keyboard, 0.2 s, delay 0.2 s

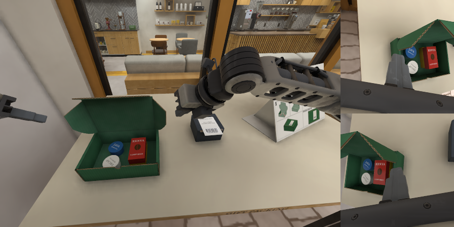R 29 233 318, -44 76 47, 89 29 35, 0. L -376 232 287, 36 77 53, 93 -29 -21, 0. Base. Head -18 37. Camera 454, 0 60 80, 100 0 0

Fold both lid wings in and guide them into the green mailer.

R> a6 f2 w23 k7 q1 j4 L> d4 f4 w24 k6 e1 l4
